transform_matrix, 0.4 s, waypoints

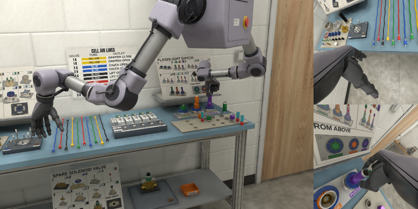R 290 -544 985, -1 0 -100, -8 -100 0, 19, tips 14 23 124, 23 70 126, 5 44 65, -12 41 58, -27 39 53. L 492 451 1022, -37 -5 -93, -93 -7 37, 96, tips 15 12 123, 26 -105 124, 5 -106 125, -16 -106 122, -40 -102 103. Base. Camera -441 945 1402, 60 -75 -28, -79 -62 -3
right matrix: 0.997 -0.078 -0.006 0.290 -0.078 -0.997 0.003 -0.544 -0.006 -0.002 -1.000 0.985; gripper: 0.019; thumb: 0.014 0.023 0.124; index: 0.023 0.070 0.126; middle: 0.005 0.044 0.065; ring: -0.012 0.041 0.058; little: -0.027 0.039 0.053
left matrix: 0.086 -0.926 -0.367 0.492 -0.996 -0.074 -0.048 0.451 0.017 0.369 -0.929 1.022; gripper: 0.096; thumb: 0.015 0.012 0.123; index: 0.026 -0.105 0.124; middle: 0.005 -0.106 0.125; ring: -0.016 -0.106 0.122; little: -0.040 -0.102 0.103
base: 0.000 0.000 0.000

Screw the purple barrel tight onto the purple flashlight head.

right matrix: 0.846 0.533 0.005 0.291 0.533 -0.846 0.002 -0.549 0.006 0.001 -1.000 0.985; gripper: 0.021; thumb: 0.014 0.022 0.124; index: 0.022 0.072 0.126; middle: 0.005 0.044 0.073; ring: -0.012 0.040 0.065; little: -0.027 0.037 0.059
left matrix: 0.086 -0.926 -0.367 0.492 -0.996 -0.074 -0.047 0.451 0.017 0.369 -0.929 1.021
